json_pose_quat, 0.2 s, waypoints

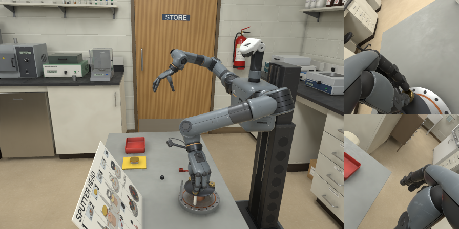R 519 -274 290, 1 -1 -100, 100 0 1, 96, tips 17 -13 122, 29 106 123, 6 107 125, -18 107 121. L 453 511 97, 3 -1 -100, 32 -95 2, 0, tips 16 -38 123, 24 -58 124, 6 -52 121, -13 -40 62. Base. Camera 637 1342 681, -10 -94 -33, -99 10 2
{"right": {"position": [0.519, -0.274, 0.290], "rotation": [0.005, 0.707, 0.707, 0.000], "gripper": 0.096, "thumb": [0.017, -0.013, 0.122], "index": [0.029, 0.106, 0.123], "middle": [0.006, 0.107, 0.125], "ring": [-0.018, 0.107, 0.121]}, "left": {"position": [0.453, 0.511, 0.097], "rotation": [0.007, 0.987, 0.160, 0.012], "gripper": 0.000, "thumb": [0.016, -0.038, 0.123], "index": [0.024, -0.058, 0.124], "middle": [0.006, -0.052, 0.121], "ring": [-0.013, -0.040, 0.062]}, "base": [0.000, 0.000, 0.000]}

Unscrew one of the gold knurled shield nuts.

{"right": {"position": [0.521, -0.272, 0.291], "rotation": [0.000, 0.707, 0.707, 0.000]}, "left": {"position": [0.454, 0.510, 0.089], "rotation": [0.011, 0.921, 0.390, 0.005], "thumb": [0.018, -0.047, 0.119], "index": [0.024, -0.052, 0.122], "middle": [0.006, -0.053, 0.122], "ring": [-0.013, -0.040, 0.059]}}
